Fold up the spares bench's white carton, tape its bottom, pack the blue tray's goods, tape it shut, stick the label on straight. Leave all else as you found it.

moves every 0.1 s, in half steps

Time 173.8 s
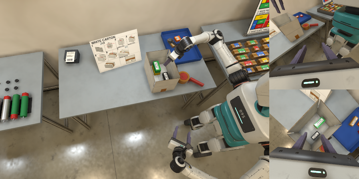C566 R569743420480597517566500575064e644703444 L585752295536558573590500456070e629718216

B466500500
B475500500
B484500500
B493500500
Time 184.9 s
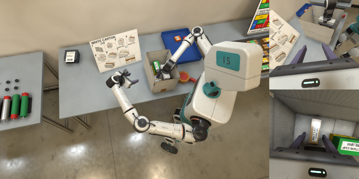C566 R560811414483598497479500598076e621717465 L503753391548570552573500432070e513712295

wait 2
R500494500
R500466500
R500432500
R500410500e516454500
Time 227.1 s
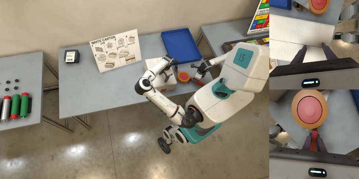C566 R638811416498600502553500585022e711732437 L565784408507600504551500414070e517699347

R487412512501508502500e496458507
R475412521501518504500
R455416535496532516500
R438422548489544530500
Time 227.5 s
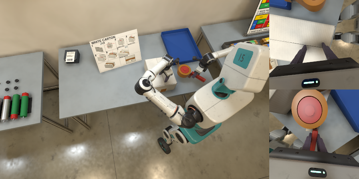C566 R633792420494600501565503576022e710724438 L565784408507600504551500414070e517699347

R430422556483546536500
R425418559481544536500
R421416562478542535500
R421416560476538533500
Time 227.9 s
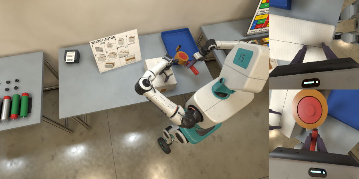C566 R617775433468594492582532547022e713722437 L565784408507600504551500414070e517699347

R421416560475536529500e480488510
R421416560474536526500e471484514
R419416561472534526500
R418418559470534527500
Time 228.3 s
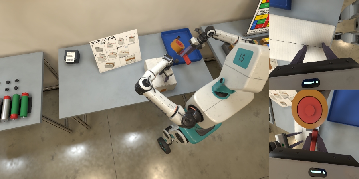C566 R600756446447583483582555514022e706719440 L565784408507600504551500414070e517699347

R418420559465534524500
R417418560463534522500
R416418558461534523500
R414420556459534523500
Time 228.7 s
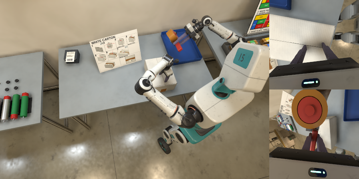C566 R581738459429566475571566475022e692719444 L565784408507600504551500414070e517699347

R414426552454534523500
R417434547452534523500
R422442540450532524500
R426454532448530522500
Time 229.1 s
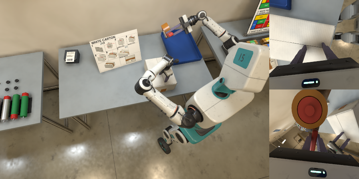C566 R563723469413543474549558435022e679719445 L565784408507600504551500414070e517699347

R431468522448526522500
R439480512448524522500
R449494497446522523500
R459510486448518524500
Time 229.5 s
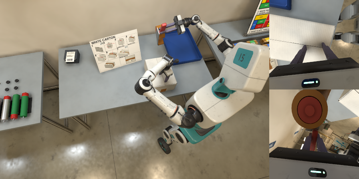C566 R550719472404517478526531409022e673727444 L565784408507600504551500414070e517699347

R474532482461510519500
R489544482478504510500
R497530488
hold
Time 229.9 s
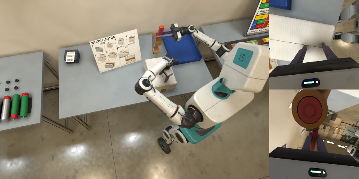C566 R546726469402503481519514403022e675738442 L565784408507600504551500414070e517699347

R499500498500500500500
R500500500
hold
R500502500
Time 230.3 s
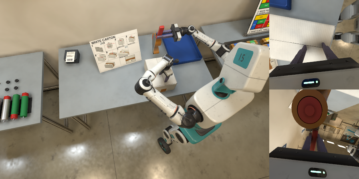C566 R546726469402503482519513403022e675738442 L565784408507600504551500414070e517699347

R498522499
R496542499502498501500
R494552500
R493552498500498500500
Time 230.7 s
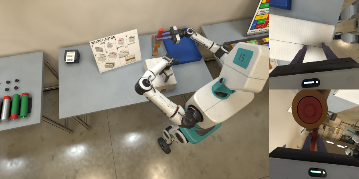C566 R545734468402503481520514403022e674743441 L565784408507600504551500414070e517699347

R496552499500498500500
R495550497
R498544492
R503534487
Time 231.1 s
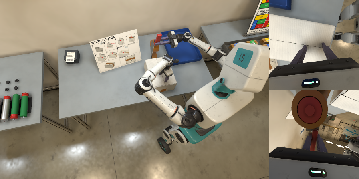C566 R544745467402503480521514403022e672748439 L565784408507600504551500414070e517699347

R506518482
R505506478502498499500
R504498476
R505496478
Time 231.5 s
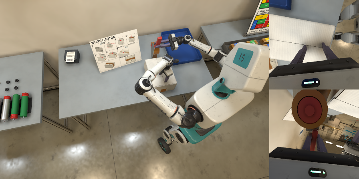C566 R546747463402503479521515403022e676750438 L565784408507600504551500414070e517699347

R504484484498498501500
R502472491
R498464494
R499464496
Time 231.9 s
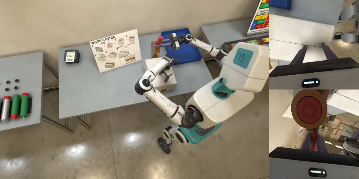C566 R546742461402503479521517404022e678748439 L565784408507600504551500414070e517699347

R499462496
R498464494
R499472490
R503484487
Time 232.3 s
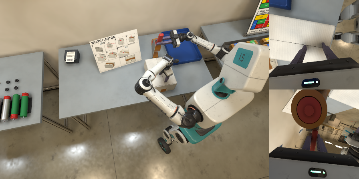C566 R546735461402504480521517404022e678744441 L565784408507600504551500414070e517699347

R502488483
R501490481
R504494470
R508502459495498497500
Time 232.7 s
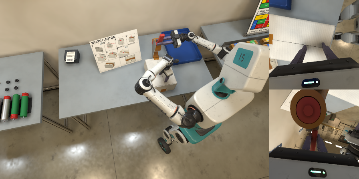C566 R547733457402503480521517404023e681744441 L565784408507600504551500414070e517699347

R510504452498498499500
R510504452
R509504450495498497500
R508504452
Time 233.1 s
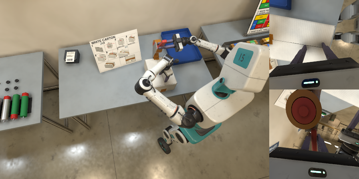C566 R549732448402503480520521404027e687743441 L565784408507600504551500414070e517699347

R504506470
R500510492493498498500
L498516501499500498500
hold
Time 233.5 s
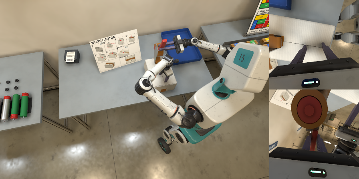C566 R550731444402502479521519404022e688742441 L565784408507600504551500414070e517700347

hold
L498508501
L496502501501502498500
L482500503506508484500
